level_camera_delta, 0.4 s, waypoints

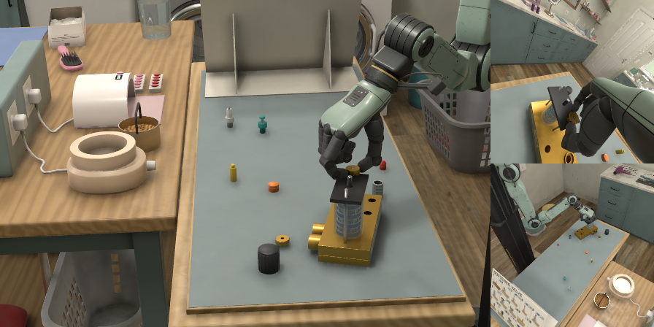R 165 666 1301, -3 100 -1, -88 -3 -47, 15, tips 21 32 129, 25 78 130, 8 54 90, -14 50 79. Base. Camera 808, -1 44 90, 100 3 0

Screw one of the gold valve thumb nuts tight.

R500500500501500500492t488506500i511494500m500500499r500500499 B501500500
